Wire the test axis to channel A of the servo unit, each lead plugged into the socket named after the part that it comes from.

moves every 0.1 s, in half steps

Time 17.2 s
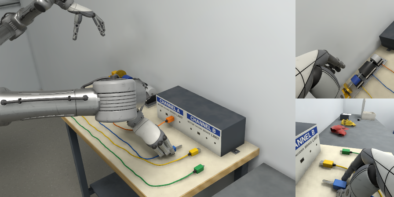C528 R506672479545586523544500410009t515531635i517567636m507547580r489543571e473589417 L429597592500600500407500464104t509510633i525388635m507387635r489387631e336587621

Rt501507500i500494500
Ri500495500
Rt501506499i500499499
Rt501510497i501492498
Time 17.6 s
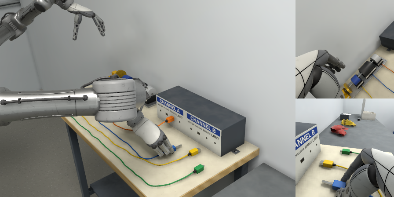C528 R506672479545586523545501410006t515533636i517563636m507547580r489543571e473589417 L429597592500600500407500464104t509510633i525388635m507387635r489387631e336587621

Rt502517494i502486495m500500497r500500497
Rt502521493i503481493
Rt502520493m500500496r500500497
Rt502520493m500500497r500500497
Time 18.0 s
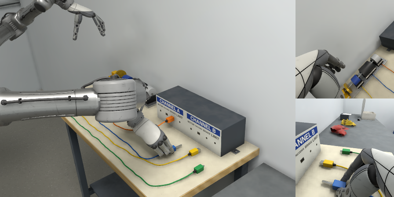C528 R506672479545586523544500410004t516534635i517562636m507547576r489543568e473589417 L429597592500600500407500464104t509510633i525388635m507387635r489387631e336587621

Rt502520493m500500497r500500497
Rt502520494m500500497r500500497
Rt502520494m500500497r500501497
R500500496t502520494m500500497r500501497
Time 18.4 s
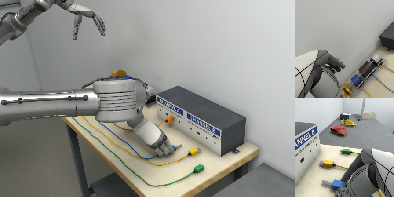C528 R506672479545586523544500410004t516534635i517562636m507547572r489544564e473589417 L429597592500600500407500464104t509510633i525388635m507387635r489387631e336587621

R499494497t502520494m500500497r500501497
R497482501t502520494m500500497r500501498
R489464512t502517495i503485494m500501497
R479450527500498500500t501512497i502490497r500501499
